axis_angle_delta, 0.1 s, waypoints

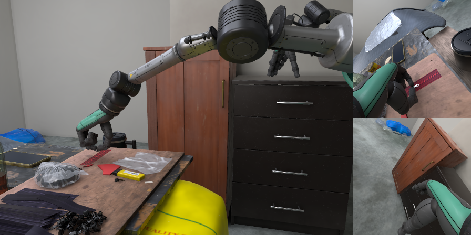R 534 28 218, 0 0 -100, 100 0 0, 96, tips 15 -12 123, 21 106 124, 4 106 125, -13 107 122, -28 104 102. L 604 687 18, -1 -1 -100, -65 -76 1, 0, tips 17 -36 106, 19 -53 108, 6 -43 68, -10 -41 61, -22 -40 55. Camera -190 865 278, 86 -47 -20, -49 -87 -1

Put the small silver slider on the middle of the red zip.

right position: -0.1 0.1 0.1; rotation: -0.09 -0.98 0.20 0.1
left position: 0.8 0.1 -1.2; rotation: 0.08 -0.26 -0.96 2.1; thumb: 0.1 -0.1 -0.1; index: 0.0 0.1 -0.2; middle: 0.0 0.0 0.1; ring: 0.0 0.1 0.1; little: 0.0 0.0 0.0
